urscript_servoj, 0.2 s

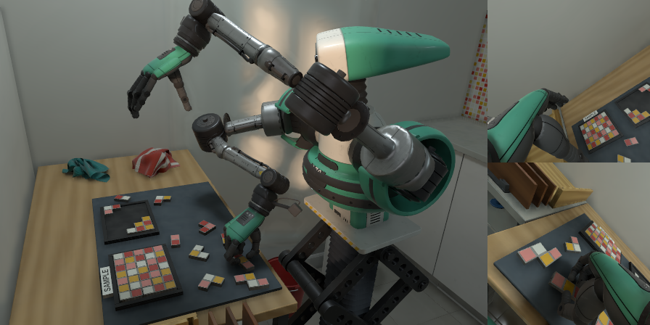R joints 81 33 -102 137 29 -90 95, 325 2 14, 1 -1 -100, 97 22 1, 10, tips 18 28 107, 18 63 108, 6 44 73, -10 40 65, -21 39 58. L joints 131 5 -83 73 -94 96 -113, 489 -87 407, 0 0 -100, -100 0 0, 96, tips 15 12 123, 21 -106 124, 4 -106 125, -13 -107 122, -28 -104 102. Torso joints 256. Base. Camera 652 770 648, -36 -85 -39, -92 38 2
servoj([1.4177, 0.5731, -1.7761, 2.3989, 0.5099, -1.5659, 1.6569]) # right
rq_move(229) # right
set_thumb([0.018, 0.028, 0.107]) # right
set_index([0.018, 0.063, 0.108]) # right
set_middle([0.006, 0.044, 0.073]) # right
set_ring([-0.010, 0.040, 0.065]) # right
set_little([-0.021, 0.039, 0.058]) # right
servoj([2.2901, 0.0880, -1.4516, 1.2678, -1.6399, 1.6725, -1.9667]) # left
rq_move(0) # left
set_thumb([0.015, 0.012, 0.123]) # left
set_index([0.021, -0.106, 0.124]) # left
set_middle([0.004, -0.106, 0.125]) # left
set_ring([-0.013, -0.107, 0.122]) # left
set_little([-0.028, -0.104, 0.102]) # left
set_torso([0.256])
set_base([0.000, 0.000, 0.0000])

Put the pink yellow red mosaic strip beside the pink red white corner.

servoj([1.4175, 0.5726, -1.7761, 2.3977, 0.5097, -1.5657, 1.6568]) # right
rq_move(255) # right
set_thumb([0.018, 0.036, 0.103]) # right
set_index([0.020, 0.053, 0.103]) # right
set_middle([0.006, 0.044, 0.070]) # right
set_ring([-0.010, 0.040, 0.062]) # right
set_little([-0.020, 0.039, 0.055]) # right
